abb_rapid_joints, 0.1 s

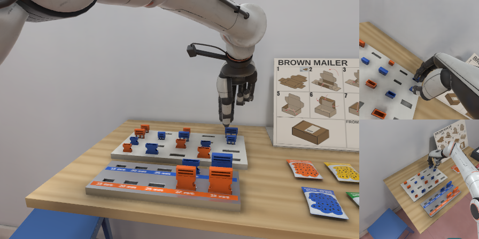R joints 38 41 60 11 56 -58, 732 -410 99, 2 0 -100, 99 -12 2, 23, tips 21 45 177, 34 89 178, 9 88 178, -14 57 94, -31 55 84. Torso joints 345. Base. Camera 3 -318 318, 95 7 -30, 7 -100 -1
MoveAbsJ [38.0,41.0,59.8,10.8,56.1,-58.1], vmax, fine, tool0;
g_MoveTo 22.6;
Set_thumb [21.4,44.6,176.6];
Set_index [33.9,88.6,178.0];
Set_middle [9.1,88.5,177.6];
Set_ring [-14.1,56.8,93.9];
Set_little [-30.6,55.5,84.4];
Set_torso [345.4];
Set_base [0.0,0.0,0.0];

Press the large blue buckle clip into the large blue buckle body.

MoveAbsJ [37.5,49.2,47.4,8.5,59.3,-56.4], vmax, fine, tool0;
g_MoveTo 22.5;
Set_thumb [21.5,44.5,176.6];
Set_index [33.9,88.7,178.0];
Set_middle [9.1,88.1,177.6];
Set_ring [-14.2,56.7,93.8];
Set_little [-30.5,55.6,84.1];
